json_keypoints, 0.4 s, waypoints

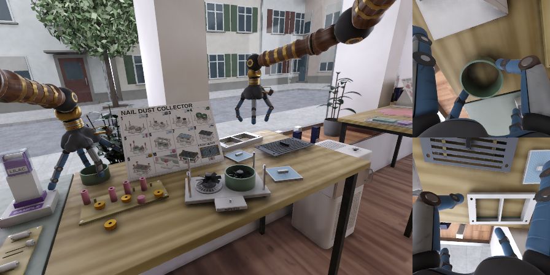R 779 -516 134, 0 0 -100, 68 73 0, 111, tips 0 -65 179, 146 0 158, 0 66 179, -146 0 158. L 845 264 44, 5 -13 -99, -94 -33 0, 96, tips 0 57 179, 139 0 164, 0 -58 178, -141 0 162. Base. Camera 8 219 378, 83 -47 -31, -51 -86 -6
{"right": {"points": [778.8, -516.3, 253.5, 733.8, -564.0, 133.5, 823.7, -468.1, 133.6], "thumb": [0.0, -65.5, 178.8], "index": [145.9, 0.0, 157.6], "middle": [0.0, 65.5, 178.7], "ring": [-145.8, -0.1, 157.5]}, "left": {"points": [839.5, 279.8, 162.8, 790.3, 244.8, 43.9, 899.6, 283.6, 43.9], "thumb": [0.0, 57.4, 178.5], "index": [138.6, -0.2, 164.0], "middle": [-0.2, -58.2, 178.4], "ring": [-141.3, 0.0, 161.6]}, "base": [0.0, 0.0, 0.000]}

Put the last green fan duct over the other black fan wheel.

{"right": {"points": [779.3, -516.1, 253.9, 734.1, -564.2, 133.9, 824.6, -467.6, 134.0], "thumb": [0.0, -65.4, 178.8], "index": [146.4, 0.0, 157.0], "middle": [0.0, 66.1, 178.7], "ring": [-146.1, -0.1, 157.5]}, "left": {"points": [839.6, 280.5, 191.9, 797.5, 247.9, 73.1, 892.6, 281.7, 73.1], "thumb": [0.0, 46.4, 176.5], "index": [129.4, -0.2, 170.1], "middle": [-0.2, -42.2, 175.4], "ring": [-128.9, 0.0, 169.9]}, "base": [0.1, 0.0, 0.000]}
